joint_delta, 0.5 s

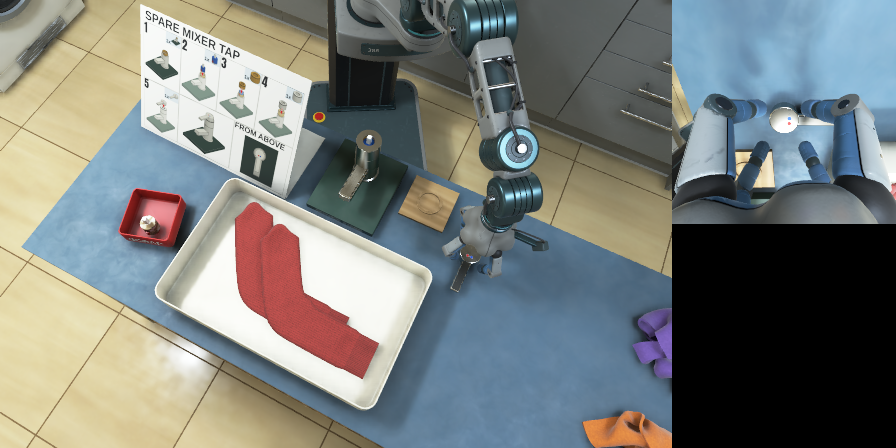R joints -32 23 53 66 0 61 84, 693 167 51, 0 0 -100, 26 -97 0, 68, tips 0 -43 157, 43 0 157, 0 44 157, -44 0 158. Torso joints 578. Base. Camera 1047 -144 1057, -39 1 -92, 4 100 0

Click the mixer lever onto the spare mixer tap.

R502498537501500462505486t500505499i493500499m500493499r508500498 B500500500
